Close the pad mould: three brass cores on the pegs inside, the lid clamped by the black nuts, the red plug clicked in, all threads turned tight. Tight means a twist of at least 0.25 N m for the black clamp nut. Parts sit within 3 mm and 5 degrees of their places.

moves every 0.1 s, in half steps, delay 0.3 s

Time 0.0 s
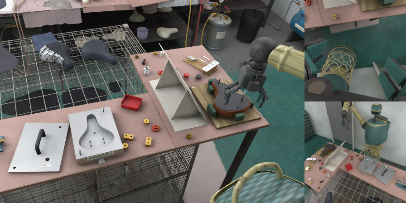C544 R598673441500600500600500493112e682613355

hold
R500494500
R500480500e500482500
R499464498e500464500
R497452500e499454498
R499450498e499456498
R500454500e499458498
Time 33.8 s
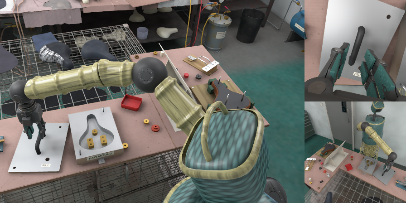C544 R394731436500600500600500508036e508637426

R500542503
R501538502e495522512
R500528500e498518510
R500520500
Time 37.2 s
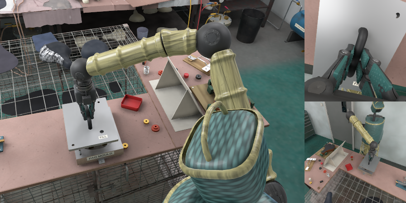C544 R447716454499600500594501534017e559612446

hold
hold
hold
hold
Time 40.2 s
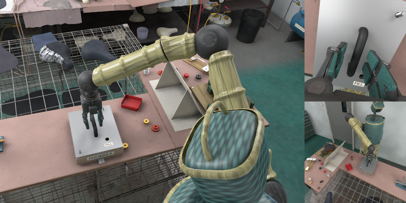C544 R451731455500600500594500535046e557617450

hold
hold
R500500500
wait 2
R500500500
hold
R500496500500500500503
R503474503
R508450509
R521428524e540478497
R534420539e555480502
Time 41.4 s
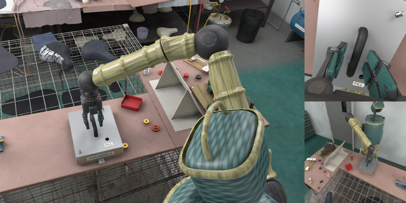C544 R451731455500600500594500535048e558617450

R543420553500502500500e563480506
R550426560e565484507
R555434566500502500500e563490509
R560444572e562494510
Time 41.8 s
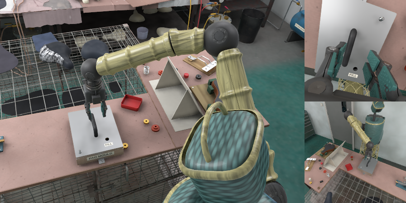C544 R455717461500600500594500535049e566612449

R563452575499502498500e559498513
R563458578e556502512
R564464580502502499500e556506512
R567468580e553508512
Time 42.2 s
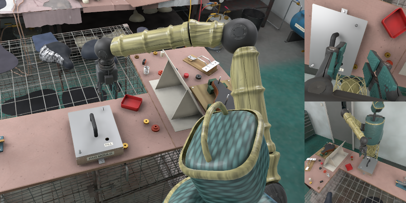C544 R469701477499600500594501533049e584610452

R568470581502502499500e552508511
R568472581e546510510
R567474580500502500500e543512510
R567476580e539514511
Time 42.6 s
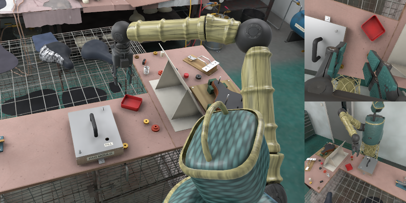C544 R484693494500600500595500532049e596612454

R568478581502502499500e535516512
R568480581e532518512
R567480583502502499500e527518513
R568480581e523516512
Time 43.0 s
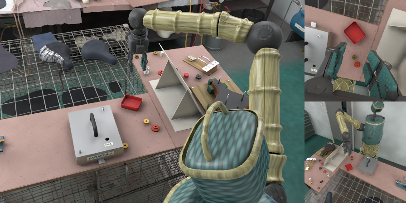C544 R497688510499600500595501531049e603614456

R567480580502502499500e520518511
R567480580e516520512
R567484583500502500500e510520515
R567490583e506522516
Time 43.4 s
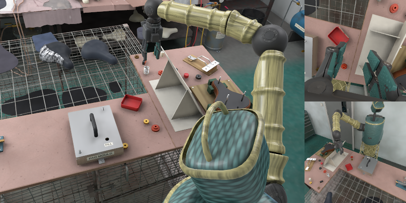C544 R512684528500600500595500530049e610618459

R566496585502502499500e500526518
R565502584e496532522
R562512584502502499500e490536525
R558522585e483540526
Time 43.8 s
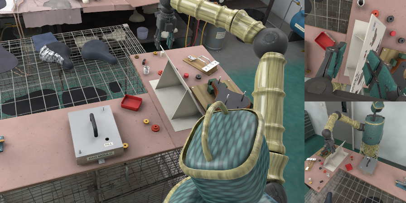C544 R527680547499600499596501528049e613623462

R552538582502502499500e480546528
R546554577e478552530
R535572568502502499500e477556528
R524584558e478560527
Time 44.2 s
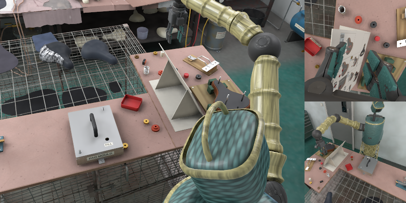C544 R543683568499600499596501527049e610634469

R514596549
R506600540503502500500
R503604534
R503602531502502499500
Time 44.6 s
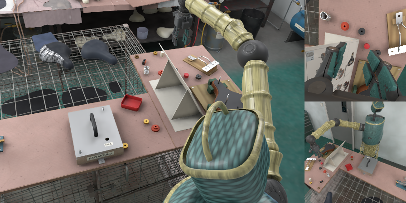C544 R551700582500600499597501526049e604647476

R502598527502502499500
R501590523e488556516
R502572517e492550512
R501558510
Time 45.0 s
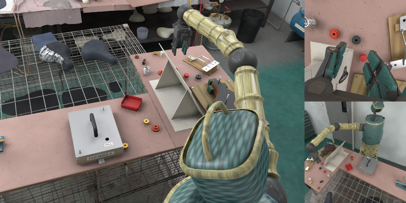C544 R552722590500600499597500524049e600660481

R498540504
R497526500502502499500
R499510498
hold
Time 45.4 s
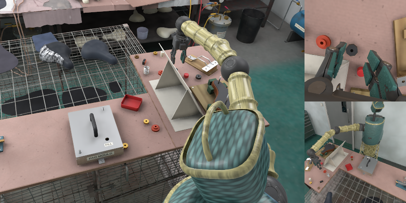C544 R553738594500600499597500524049e598669483

hold
hold
hold
hold
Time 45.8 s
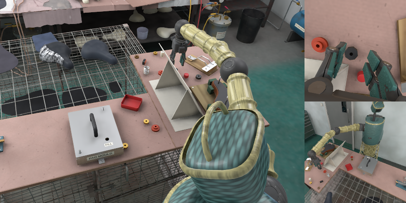C544 R553740594500600500597500523049e598669483

hold
R499496498
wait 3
R494514490
R491530481
R494538484
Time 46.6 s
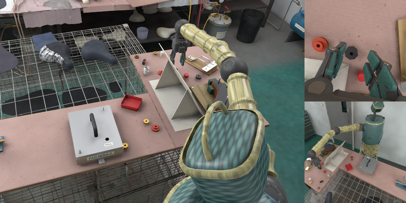C544 R553740594500600500597500523049e598669483

R498536491
R499532496
R499522498
hold
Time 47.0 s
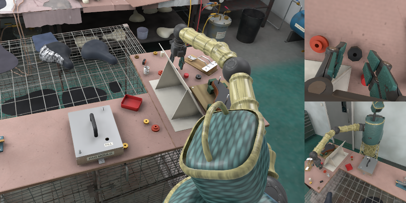C544 R551748591500600500597499523049e601669483

R499500498
hold
hold
R499498498500498500474
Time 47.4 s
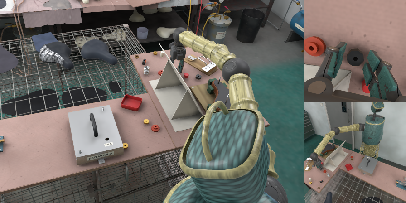C544 R551751591500600500597500523049e600670483

R499498498
hold
hold
R499494498
R499474498
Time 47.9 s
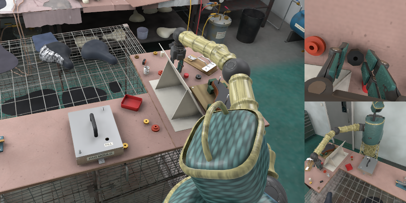C544 R551751591500600500597500524032e601670483

R496448498500496500500
R490422495500482500500e502472493
R486406493500470500500e501468492
R485400492500464500500
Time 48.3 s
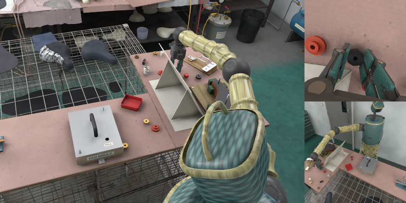C544 R551749591500600500597500524032e601669483

R482400492500462500500
R481400493500462500500
R479402491499464498500
R478402490499462498500
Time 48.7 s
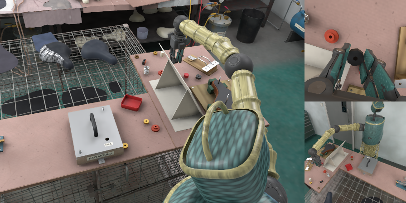C544 R549730590500600500591500542032e600661481

R478404490500462500500
R474404485500464500500e470478489
R470406478500464500500e474474488
R463416463500462500500e490462485
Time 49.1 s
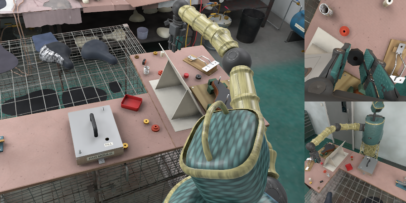C544 R544706588500600500572500569032e593652478

R455424451500462500500
R452440439500464500500
R447456430500464500500
R446472422500462500500
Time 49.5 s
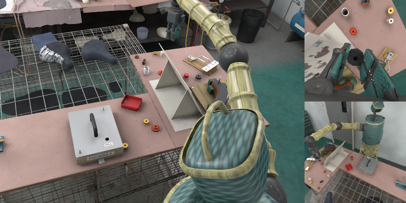C544 R538688583500600500553500585032e590647476

R445484418497462500500
R445498415497464500500e532474485
R445508415498464501500e535482491
R448514416498462501500e530486492
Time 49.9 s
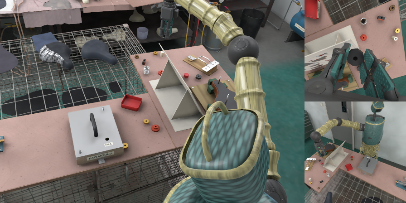C544 R527678569500600501526499596032e596635470

R449520414498462501500e522488492
R448524416498464501500e516492494
R449526417497464500500e511498498
R449528417497462500500
